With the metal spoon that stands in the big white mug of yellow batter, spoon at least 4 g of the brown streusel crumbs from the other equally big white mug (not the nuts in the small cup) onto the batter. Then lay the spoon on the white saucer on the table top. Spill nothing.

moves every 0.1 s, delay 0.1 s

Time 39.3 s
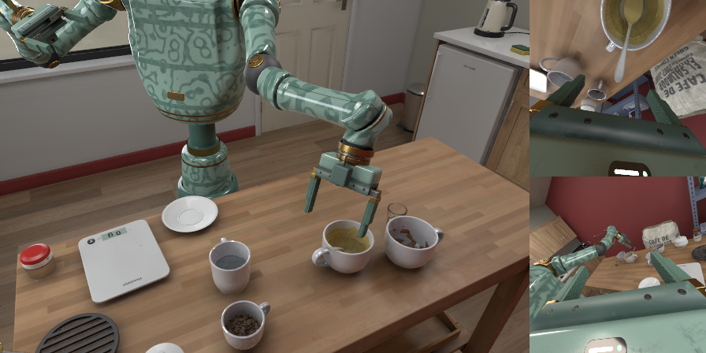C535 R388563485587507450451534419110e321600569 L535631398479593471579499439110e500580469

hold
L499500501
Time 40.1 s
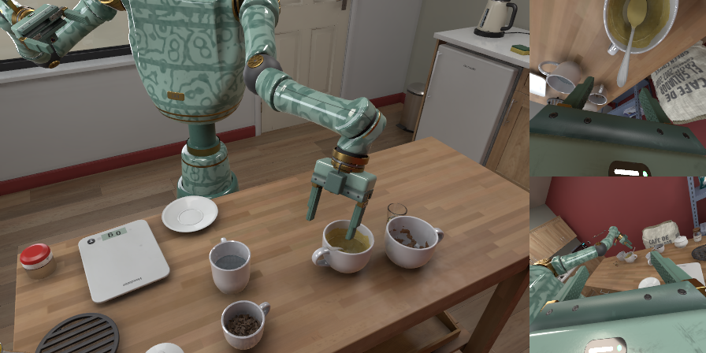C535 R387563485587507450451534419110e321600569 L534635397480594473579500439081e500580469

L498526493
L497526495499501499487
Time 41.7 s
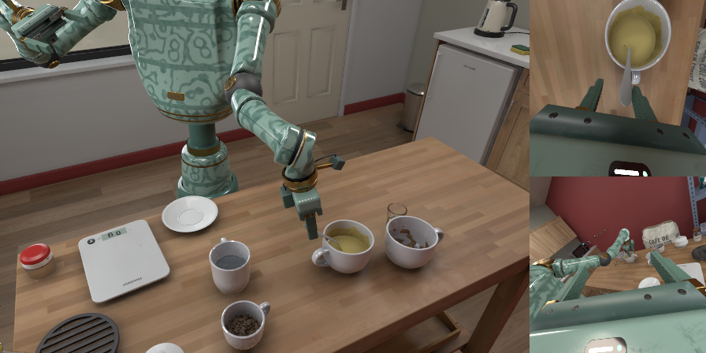C535 R388563485587507450451534419110e321600569 L526647413523597506515502401050e488593476

L502497512499517485500
L501498506499515487508
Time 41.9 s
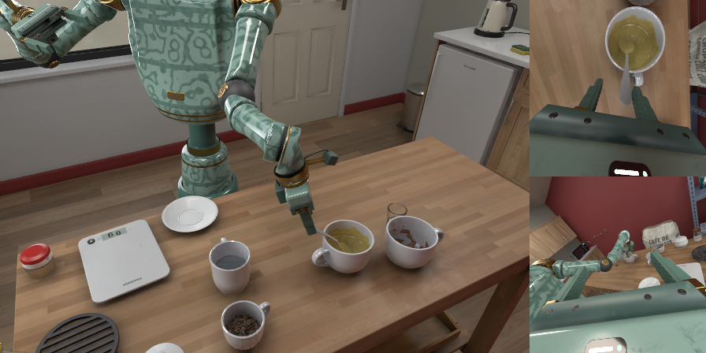C535 R388563485587507450451534419110e321600569 L527646416534594502503501400054e483600481

L501499498499509492500
L500500493
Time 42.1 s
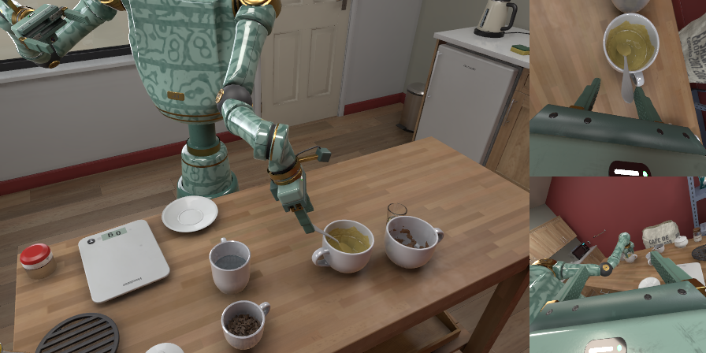C535 R387563485587507450451534419110e321600569 L527646417542591497492501400060e481605485

L500500493
hold
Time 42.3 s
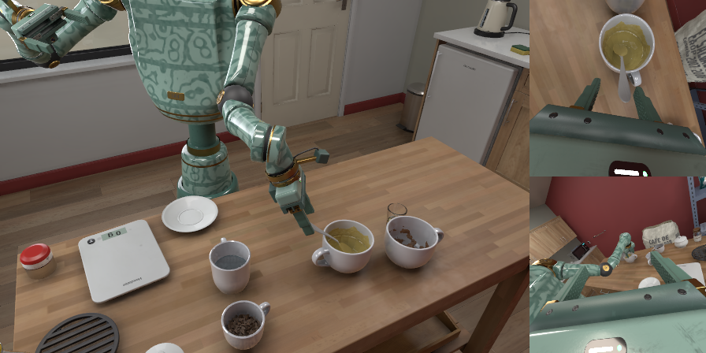C535 R388563485587507450451534419110e321600569 L527646415543590497491500400060e482605486

hold
hold
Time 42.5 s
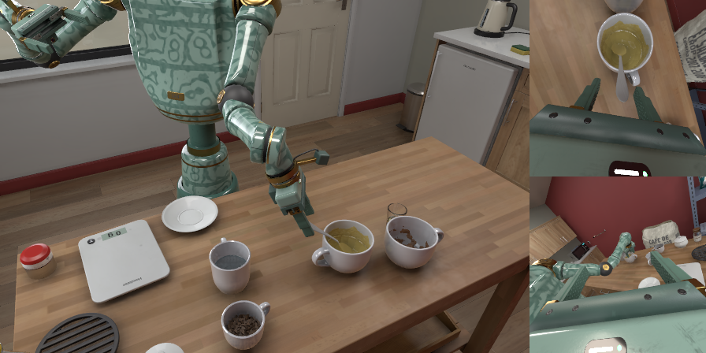C535 R388563485587507450451534419110e321600569 L527646415543590497492500400060e482605485

hold
L501500499495493498497
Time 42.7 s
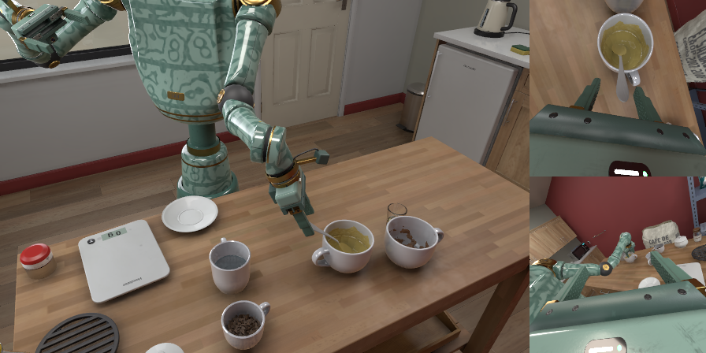C535 R387563485587507450451534419110e321600569 L527646415543590497492500400060e482605485

L501500499489484496491
L501501499484476495500
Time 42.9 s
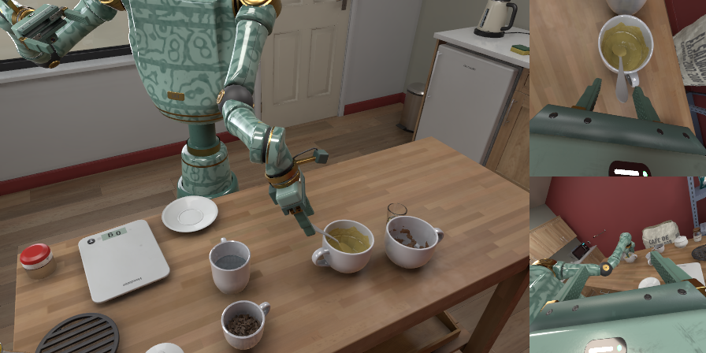C535 R388563485587507450451534419110e321600569 L527646414545589495498496400050e482605485

L502501498481472494494
L503501498479469494500
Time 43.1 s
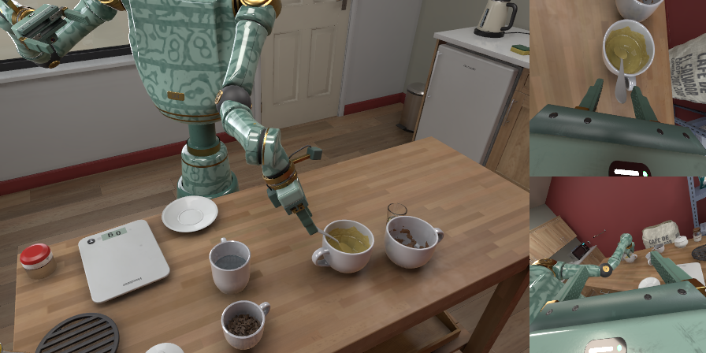C535 R387563485587507450451534419110e321600569 L527646414549587493517483403044e481606486

L503500499479469494494
L502500499479469494500
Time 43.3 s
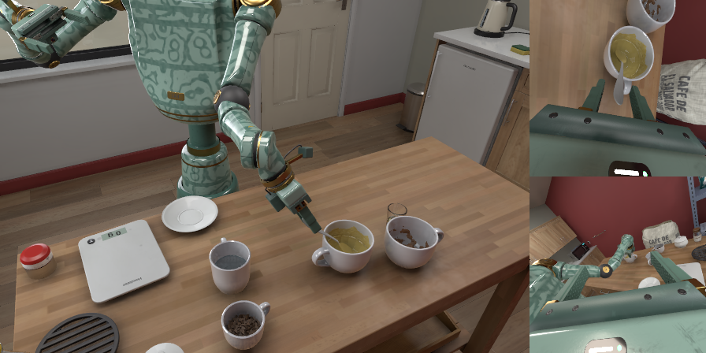C535 R388563485587507450451534419110e321600569 L528646414555583492537468413038e479606487

L502500499479468493494
L502500500479468493500
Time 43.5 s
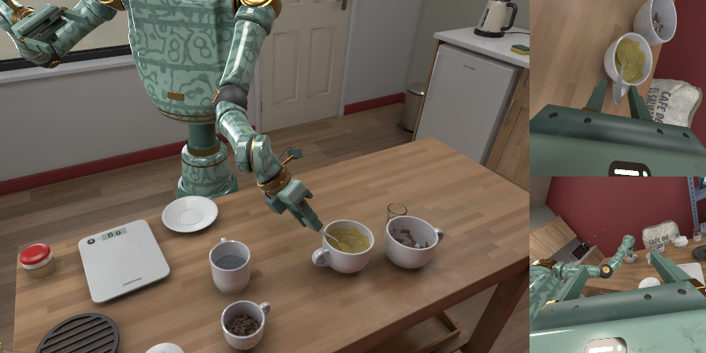C535 R388563485587507450451534419110e321600569 L528647414560579493553454429032e478606487

L502500500479468493495
L502501501479469494500
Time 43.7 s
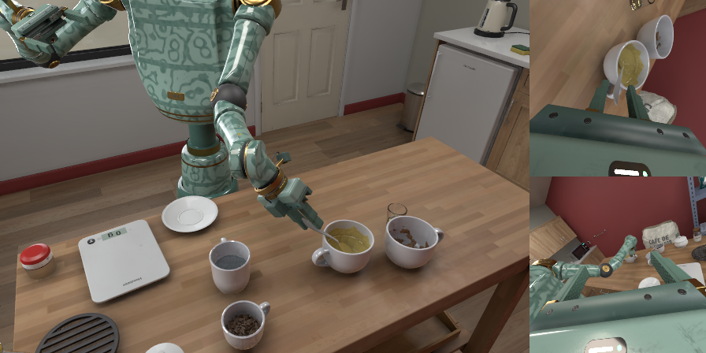C535 R387563485587507450451534419110e321600569 L529647413566575496564441451027e478605486

L502501501480470494497
L501500501483475495500
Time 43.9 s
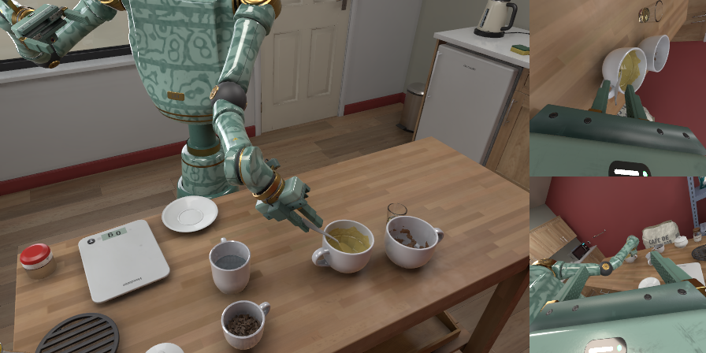C535 R387563485587507450451534419110e321600569 L529647414569572501570433475024e478603485

L500499500487482496476
L500500501493490498500
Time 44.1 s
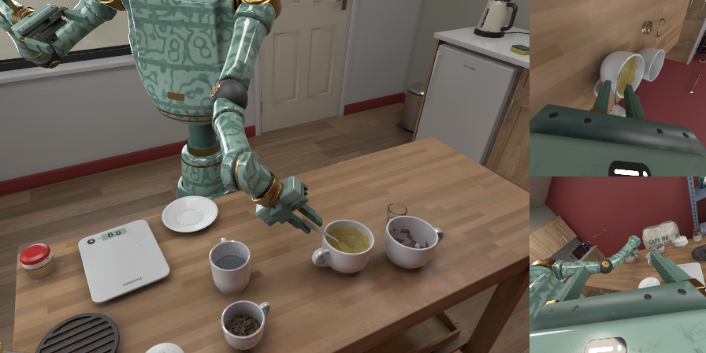C535 R388563485587507450451534419110e321600569 L529647414572570505570428495010e479600482

hold
hold
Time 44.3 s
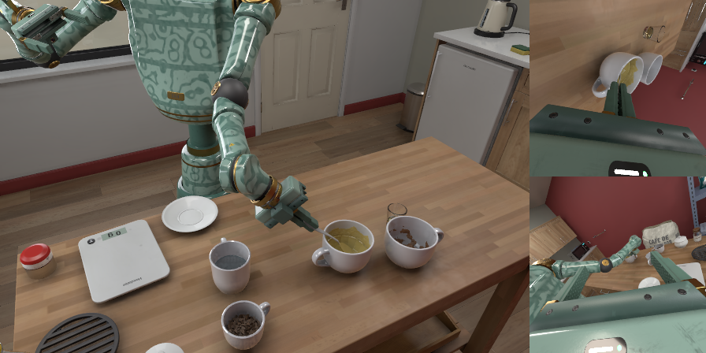C535 R387563485587507450451534419110e321600569 L529647414572569506569428502003e479599481

hold
hold
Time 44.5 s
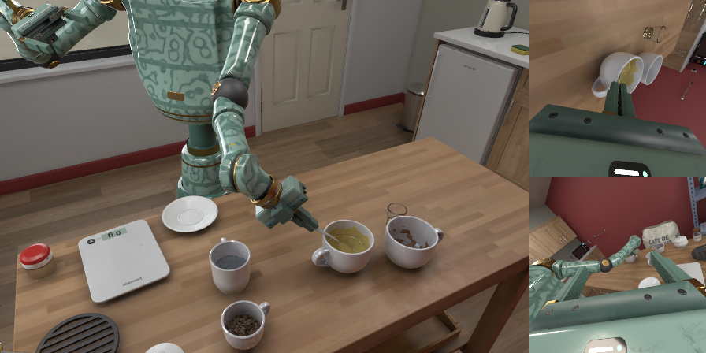C535 R387563485587507450451534419110e321600569 L529647414572569506569428502003e479599481

hold
L503490502501503505500
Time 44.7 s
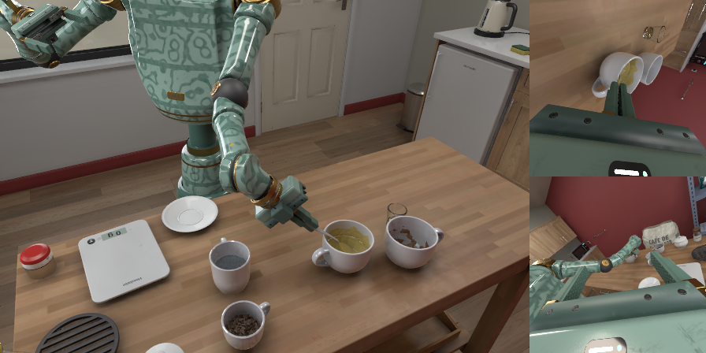C535 R387563485587507450451534419110e321600569 L529647414572569506569428502003e479599481

L505479504503506512500
L508468506504510518500
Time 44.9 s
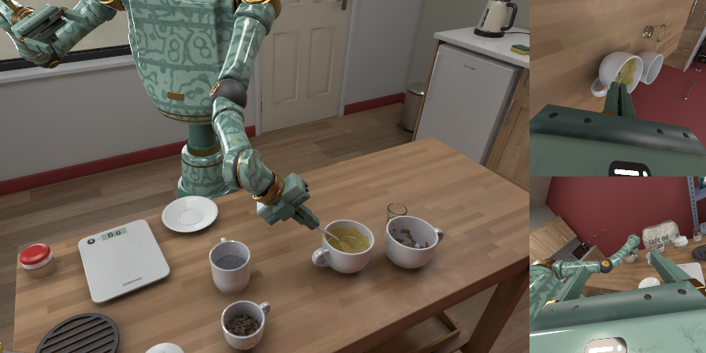C535 R388563485587507450451534419110e321600569 L530645414569573504573431499003e478599482

L511462506505513521500
L515462506506514522500
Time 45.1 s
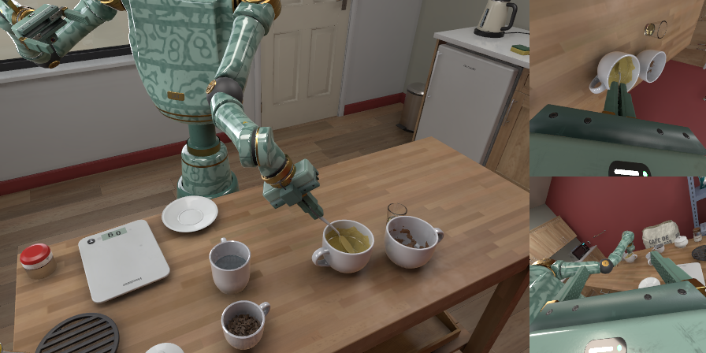C535 R388563485587507450451534419110e321600569 L532638415558582501581443491003e476599482

L519463506506515523500
L521466504506515524500
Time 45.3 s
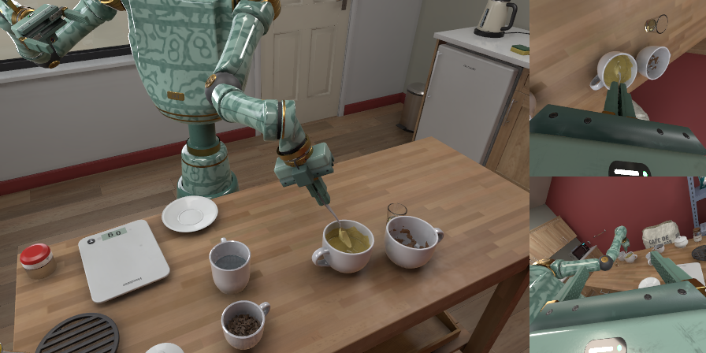C535 R387563485587507450451534419110e321600569 L535630417543590500588457480003e475595480

L522468503506515525500
L522471501506515524500
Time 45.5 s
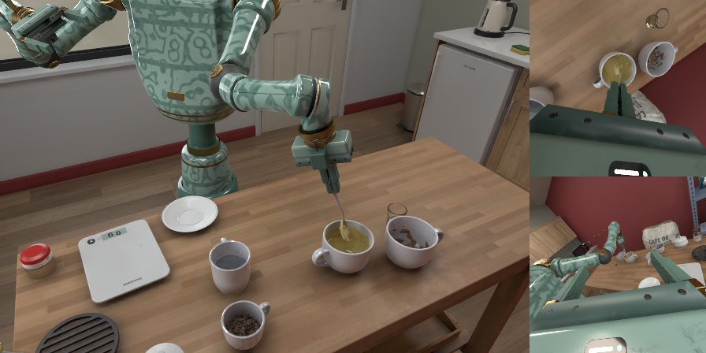C535 R387563485587507450451534419110e321600569 L539623417527596499591475469003e479588474

L521475500505514523500
L518480499504512519500
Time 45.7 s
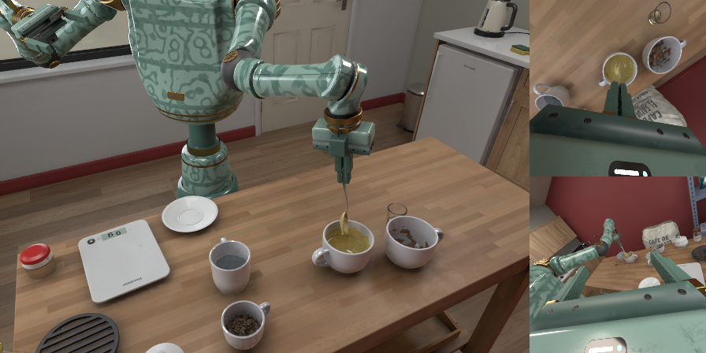C535 R387563485587507450451534419110e321600569 L544617417509600502590492458003e487578469

L514486499503509514500
L507493499502504508500
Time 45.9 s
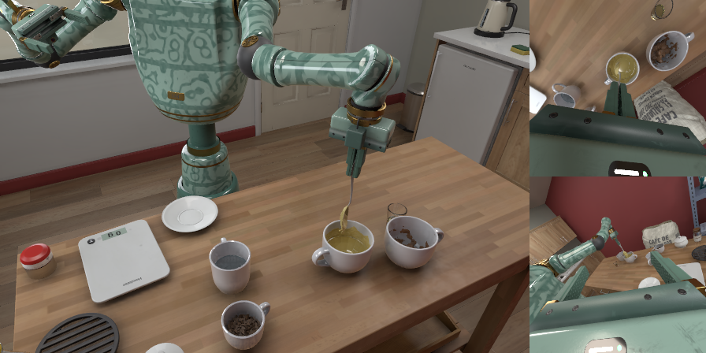C535 R388563485587507450451534419110e321600569 L548614417496600504587506450003e497569466

L502497500
L499499500500500500500
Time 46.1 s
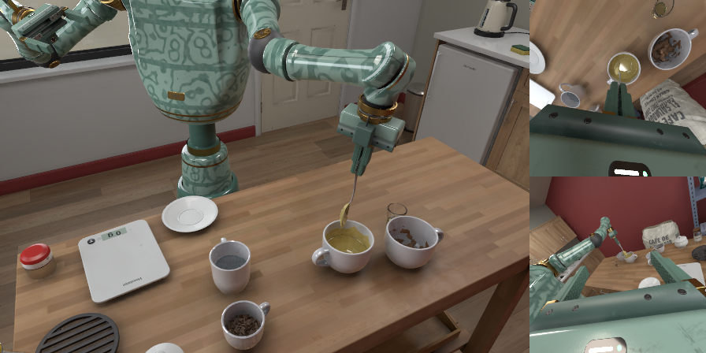C535 R388563485587507450451534419110e321600569 L549613417491599506585511449003e503566465

hold
hold
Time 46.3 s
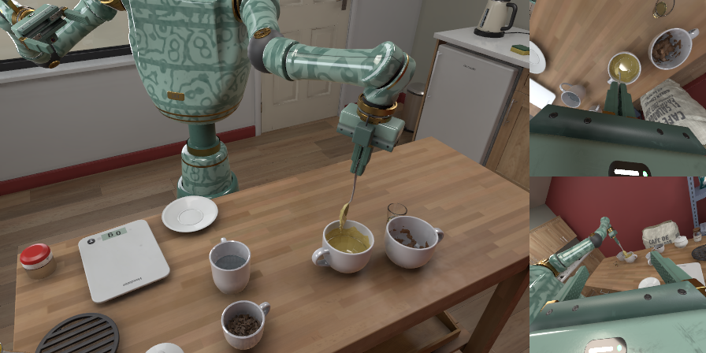C535 R387563485587507450451534419110e321600569 L548613417491599506585510449003e503565465

hold
hold
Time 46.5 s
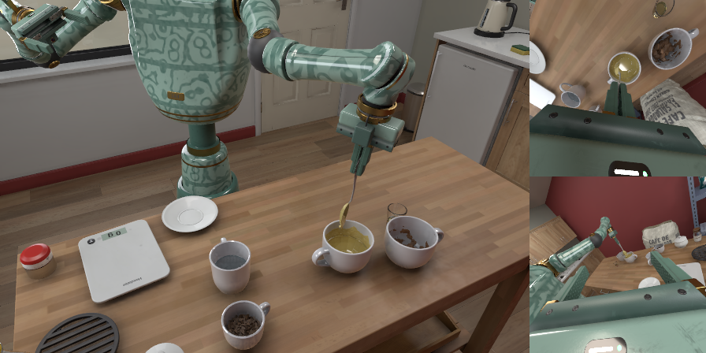C535 R388563485587507450451534419110e321600569 L548613417492599506585510449003e503565465

hold
L500499501
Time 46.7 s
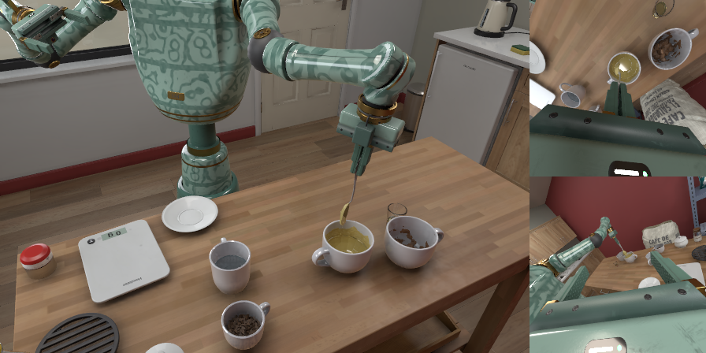C535 R388563485587507450451534419110e321600569 L549613417492599506585510449003e503566465

hold
hold
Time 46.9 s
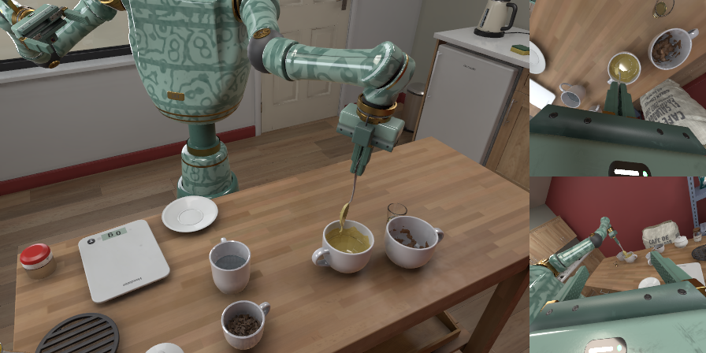C535 R388563485587507450451534419110e321600569 L549613417492599506585510449003e503566465

hold
hold
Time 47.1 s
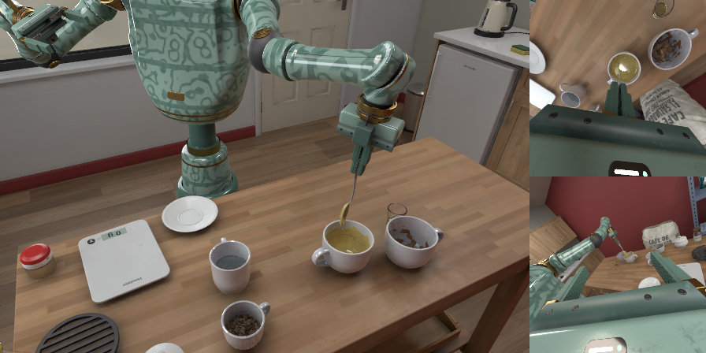C535 R388563485587507450451534419110e321600569 L549613417492599506585510449003e503566465

hold
hold
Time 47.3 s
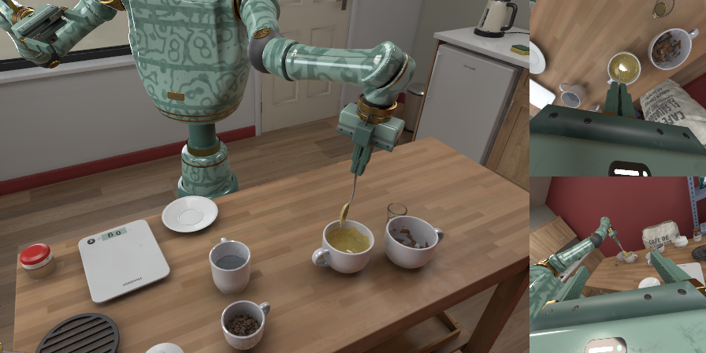C535 R388563485587507450451534419110e321600569 L549613417492599506585510449003e503566465

hold
hold
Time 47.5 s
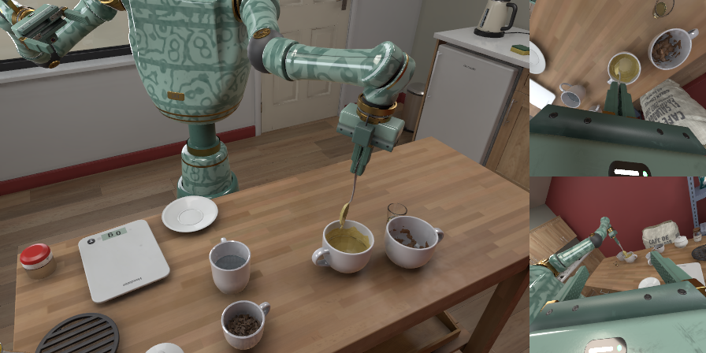C535 R388563485587507450451534419110e321600569 L549613417492599506585510449003e503566465

hold
hold
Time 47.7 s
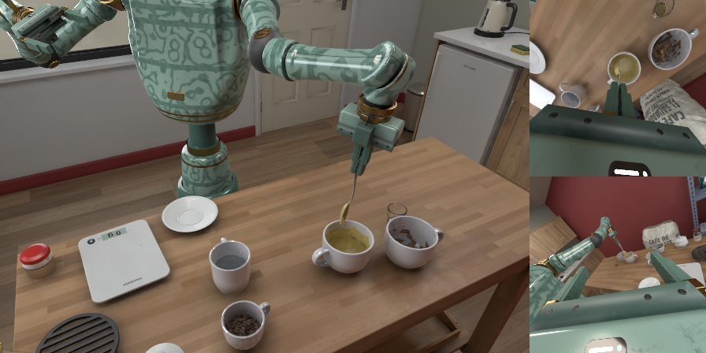C535 R388563485587507450451534419110e321600569 L549613417492599506585510449003e503566465

hold
hold
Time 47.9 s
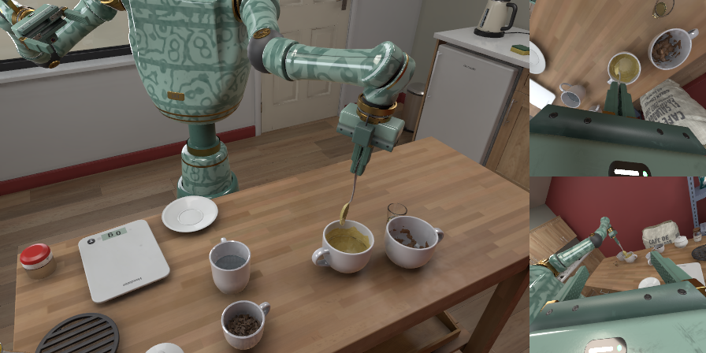C535 R388563485587507450451534419110e321600569 L549613417492599506585510449003e503566465

hold
hold
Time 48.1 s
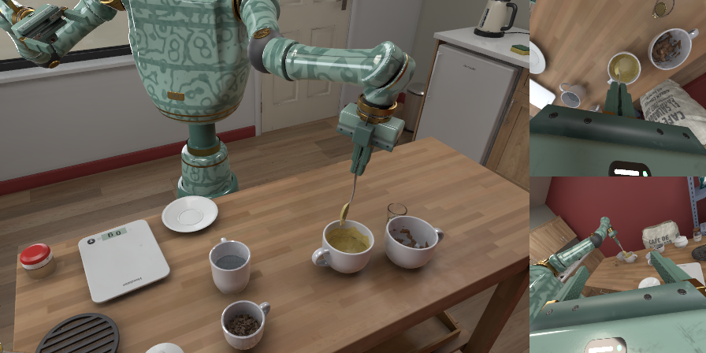C535 R388563485587507450451534419110e321600569 L549613417492599506585510449003e503566465

hold
hold
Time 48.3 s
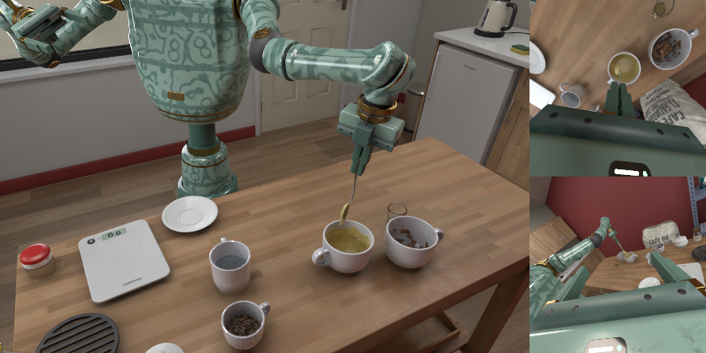C535 R388563485587507450451534419110e321600569 L549613417492599506585510449003e503566465

L512499502499500499500
L525499503498500498500
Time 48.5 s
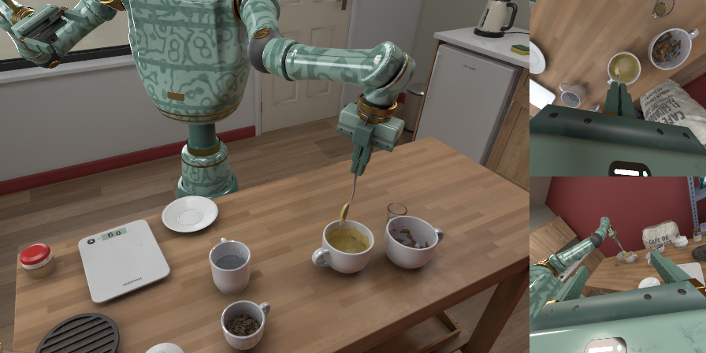C535 R387563485587507450451534419110e321600569 L549613417492600506585510449003e503566465

L537499505497500497500
L543499505497500496500
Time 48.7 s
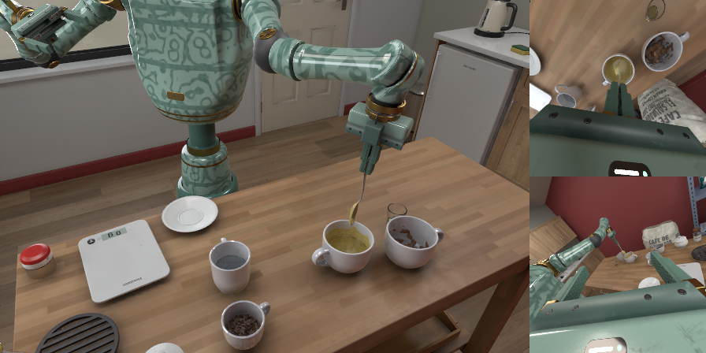C535 R387563485587507450451534419110e321600569 L555612418494600504585508448003e506566465

L546499506497500495500
L544501506496500495500
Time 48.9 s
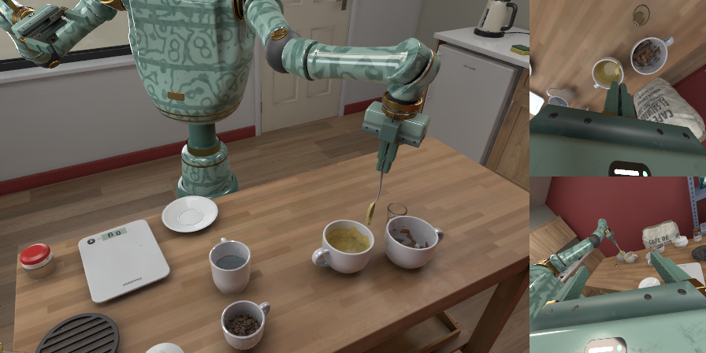C535 R388563485587507450451534419110e321600569 L565612419497600502586504448003e512566466

L534509507497500496500
L522518507498500497500
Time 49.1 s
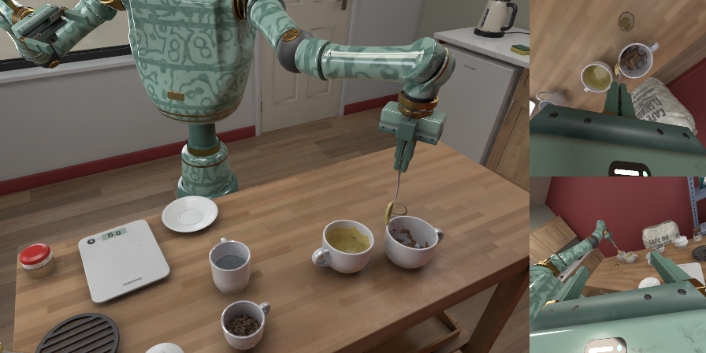C535 R388563485587507450451534419110e321600569 L574613420500600499586500448003e519566468

L508526505
L499529504
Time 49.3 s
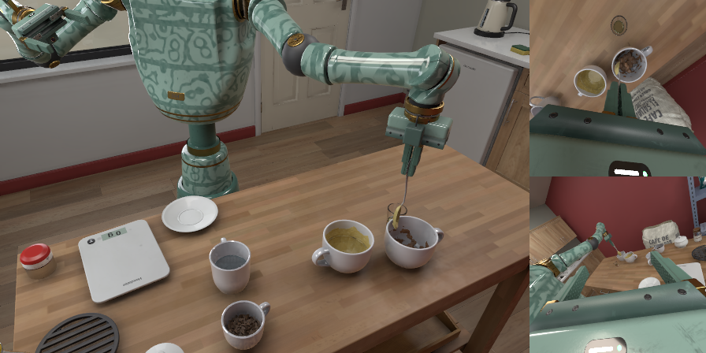C535 R388563485587507450451534419110e321600569 L577618422502600498586498448003e522569469

L496529502
L498526502499500500500
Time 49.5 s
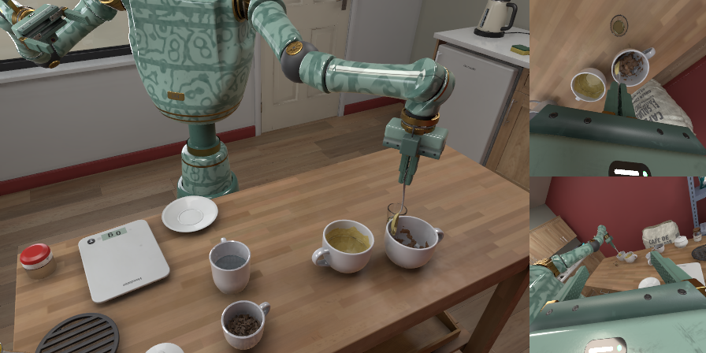C535 R388563485587507450451534419110e321600569 L577624422502600498585498448003e521573470

L500521502499500499500
L499518501498500497500
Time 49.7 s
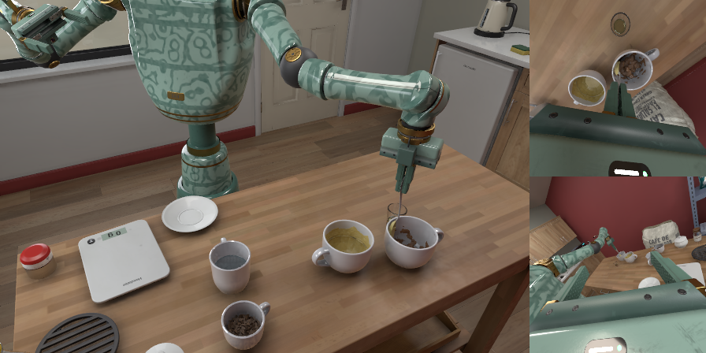C535 R388563485587507450451534419110e321599569 L576629422502600498585497448003e521577471

L495516502495500492500
L490514505492500487500
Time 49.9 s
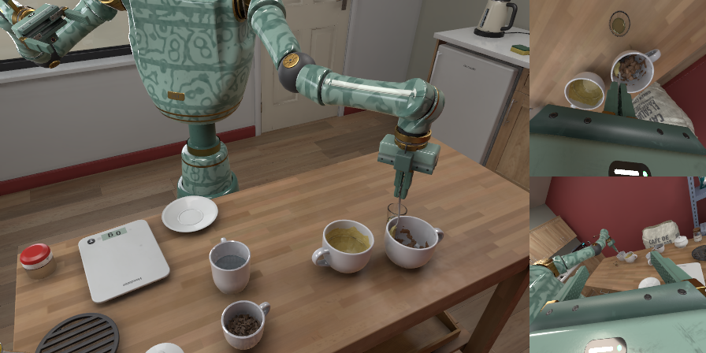C535 R388563485587507450451534419110e321599569 L576633423505600496585494448003e520580472

L488512507490500484500
L488512507489500483500
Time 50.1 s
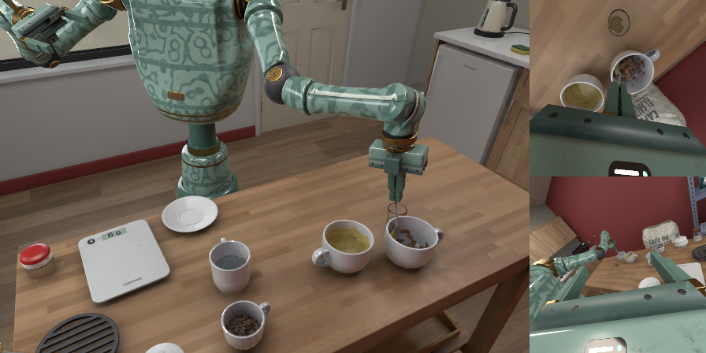C535 R388563485587507450451534419110e321599569 L574636424516598490584481449003e512588473

L489513505489500483500
L491514504489501484500
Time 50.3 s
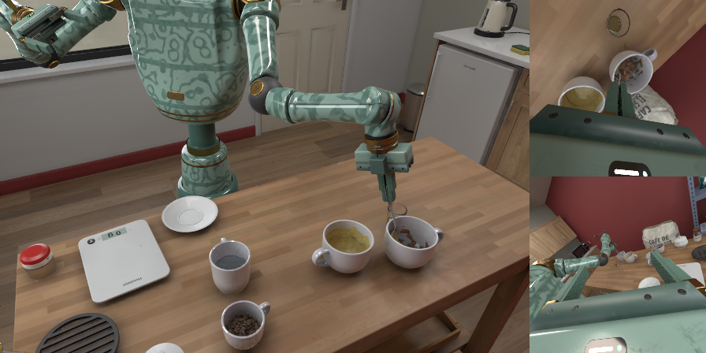C535 R387563485587507450451534419110e321599569 L571637426528594483581467451003e502597477

L493516503490501484500
L496517502490500484500
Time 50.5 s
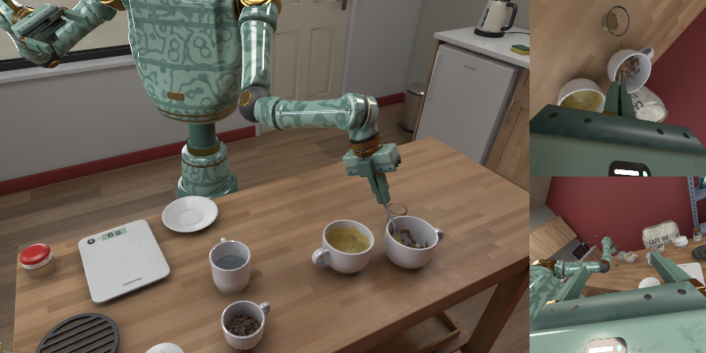C535 R387563485587507450451534419110e321599569 L569640427540588475575453454003e495605484

L500518500490500485500
L502516499491500487500
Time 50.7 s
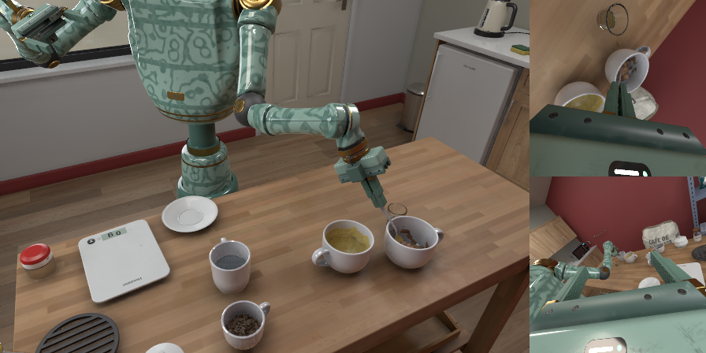C535 R387563485587507450451534419110e321599569 L569643427551580469569440458003e492613492

L502513499493500488500
L503509499494500489500
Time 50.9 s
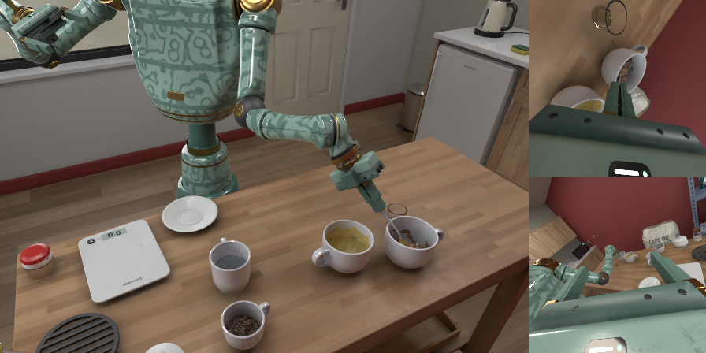C535 R388563485587507450451534419110e321600569 L569646427559572463562431463003e491619499

L501505499493500489500e498511519
L499501500492500488500
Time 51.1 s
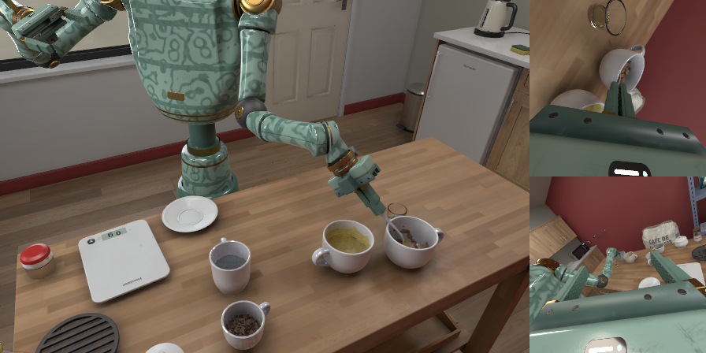C535 R388563485587507450451534419110e321600569 L570648427564566461556425465003e491622504

L498499501491500486500
L497499503491500485500
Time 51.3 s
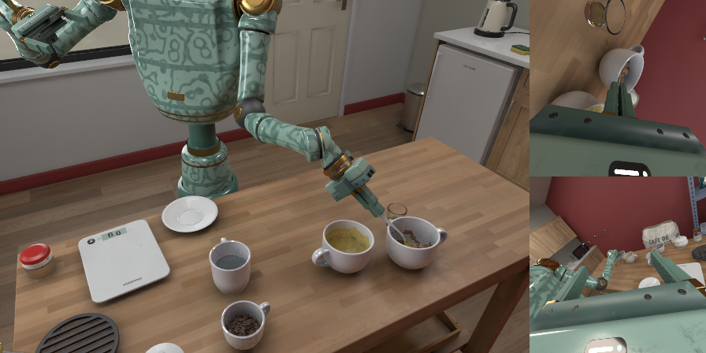C535 R388563485587507450451534419110e321600569 L569647426570557457549418470003e490624508

L495502504491500485500
L494502504490500485500
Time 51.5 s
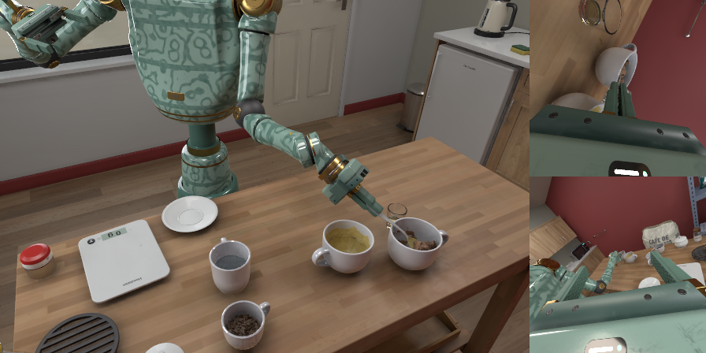C535 R388563485587507450451534419110e321600569 L568648427575547454540412475003e490626512

L494503504490500485500
L494503504491501484500
